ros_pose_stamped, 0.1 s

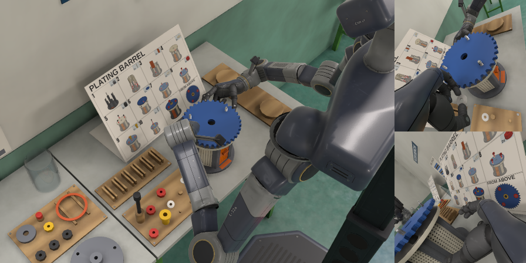R 486 -105 83, -39 91 -15, 92 39 0, 89, tips 15 -5 124, 24 99 125, 7 98 125, -10 40 66, -21 40 59. L 414 143 173, 0 0 -100, -50 87 0, 8, tips 18 -30 107, 18 -62 109, 6 -44 65, -10 -41 58, -22 -41 53. Base. Camera -102 819 1331, 37 -50 -78, -79 -61 2
right_pose: {position: {x: 0.4862, y: -0.1053, z: 0.0832}, orientation: {x: -0.418, y: -0.633, z: -0.359, w: 0.544}}
right_gripper: {position: 0.0887}
right_thumb: {thumb_x: 0.0153, thumb_y: -0.0051, thumb_z: 0.1244}
right_index: {index_x: 0.0235, index_y: 0.0988, index_z: 0.1254}
right_middle: {middle_x: 0.0066, middle_y: 0.0985, middle_z: 0.1250}
right_ring: {ring_x: -0.0097, ring_y: 0.0400, ring_z: 0.0660}
right_little: {little_x: -0.0210, little_y: 0.0395, little_z: 0.0594}
left_pose: {position: {x: 0.4141, y: 0.1435, z: 0.1727}, orientation: {x: -0.259, y: 0.966, z: 0.001, w: 0.000}}
left_gripper: {position: 0.0083}
left_thumb: {thumb_x: 0.0178, thumb_y: -0.0297, thumb_z: 0.1069}
left_index: {index_x: 0.0180, index_y: -0.0622, index_z: 0.1088}
left_middle: {middle_x: 0.0063, middle_y: -0.0437, middle_z: 0.0649}
left_ring: {ring_x: -0.0096, ring_y: -0.0409, ring_z: 0.0583}
left_little: {little_x: -0.0216, little_y: -0.0407, little_z: 0.0527}
base: {forward: 0.0000, left: 0.0000, turn_left: 0.000}

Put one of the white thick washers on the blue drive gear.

right_pose: {position: {x: 0.4863, y: -0.1055, z: 0.0832}, orientation: {x: -0.418, y: -0.632, z: -0.359, w: 0.544}}
right_gripper: {position: 0.0888}
right_thumb: {thumb_x: 0.0151, thumb_y: -0.0052, thumb_z: 0.1243}
right_index: {index_x: 0.0235, index_y: 0.0987, index_z: 0.1254}
right_middle: {middle_x: 0.0066, middle_y: 0.0987, middle_z: 0.1250}
right_ring: {ring_x: -0.0097, ring_y: 0.0401, ring_z: 0.0659}
right_little: {little_x: -0.0208, little_y: 0.0395, little_z: 0.0594}
left_pose: {position: {x: 0.4177, y: 0.0887, z: 0.1826}, orientation: {x: -0.259, y: 0.966, z: 0.000, w: 0.000}}
left_gripper: {position: 0.0000}
left_thumb: {thumb_x: 0.0178, thumb_y: -0.0331, thumb_z: 0.1046}
left_index: {index_x: 0.0190, index_y: -0.0561, index_z: 0.1062}
left_middle: {middle_x: 0.0063, middle_y: -0.0448, middle_z: 0.0643}
left_ring: {ring_x: -0.0106, ring_y: -0.0417, ring_z: 0.0575}
left_little: {little_x: -0.0215, little_y: -0.0416, little_z: 0.0520}
base: {forward: -0.0002, left: 0.0001, turn_left: 0.000}
